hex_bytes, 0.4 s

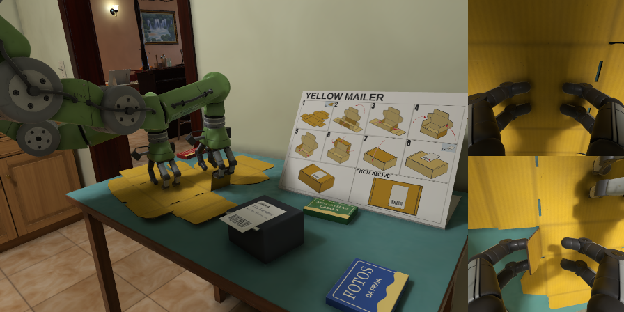R -82 338 937, -8 99 11, -59 -14 80, 44, tips 18 -31 131, 18 30 131, -18 30 131, -18 -31 131. L -250 388 987, 1 100 0, -59 0 81, 44, tips 18 30 130, 18 -30 130, -18 -30 130, -18 30 130. Base. Camera 388, -2 29 96, 100 8 0

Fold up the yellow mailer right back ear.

8009DA932800800800A96800800800800800800800800800800800800800800800800800800A588008008008007FE80E8007FD81180080E80D800800800
